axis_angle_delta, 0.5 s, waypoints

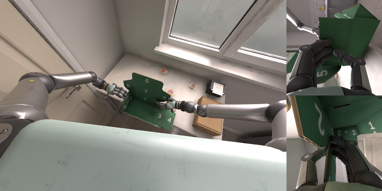R 444 -58 86, 26 88 -39, -95 31 8, 0, tips 0 -18 142, 23 -4 144, 0 -3 143, -23 -3 143. L 443 185 117, -30 -93 -21, 6 20 -98, 4, tips 0 7 136, 23 -15 143, 0 -15 143, -23 -16 143. Base. Head 7 61. Camera 119 7 755, 48 6 -88, 12 -99 0

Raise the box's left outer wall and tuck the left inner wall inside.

right position: -0.6 0.0 -1.1; rotation: -0.46 0.88 0.14 1.5; thumb: 0.0 2.3 -1.1; index: 0.0 -1.1 -0.6; middle: 0.0 -0.8 -0.4; ring: 0.0 -0.9 -0.5
left position: 0.2 0.7 -2.3; rotation: 0.95 -0.31 0.01 19.2; gripper: 3.5; thumb: 0.0 2.0 0.8; index: 0.0 -1.0 0.3; middle: 0.0 -1.0 0.3; ring: 0.0 -1.0 0.3
base: 0.0 0.0 0.0
